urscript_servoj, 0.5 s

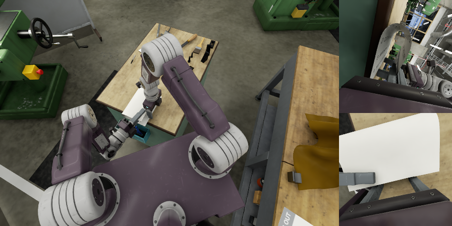R joints -15 61 100 0 18 -30, 427 -86 813, 0 0 -100, 71 -71 0, 82. L joints 2 103 98 120 101 -100, 420 -24 850, 55 -83 0, 11 8 99, 2. Torso joints 726. Camera 0 -21 1618, 42 -15 -89, -34 -94 0
servoj([-0.2668, 1.0675, 1.7476, 0.0069, 0.3213, -0.5276]) # right
rq_move(65) # right
servoj([0.0290, 1.7929, 1.7048, 2.0970, 1.7566, -1.7416]) # left
rq_move(251) # left
set_torso([0.726])

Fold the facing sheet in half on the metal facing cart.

servoj([-0.2654, 0.9981, 1.7847, 0.0035, 0.3550, -0.5263]) # right
rq_move(0) # right
servoj([-0.0033, 1.8516, 1.6487, 2.1471, 1.7159, -1.8706]) # left
rq_move(255) # left
